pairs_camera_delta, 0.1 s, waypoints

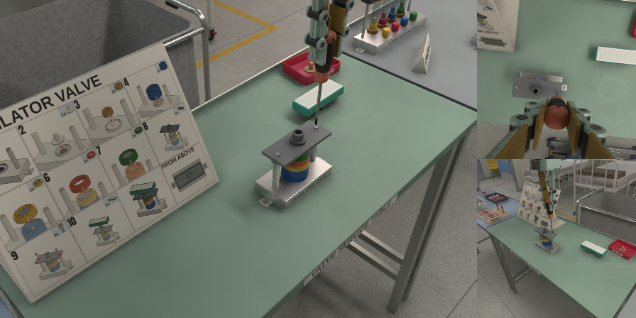R 155 -200 906, 0 76 65, 72 -45 52, 31. Camera 736, 0 -75 -66

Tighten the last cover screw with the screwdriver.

position x=+1 y=+0 z=+0 rotation rx=+0.2 ry=-29.6 rz=-25.7 grip=-31
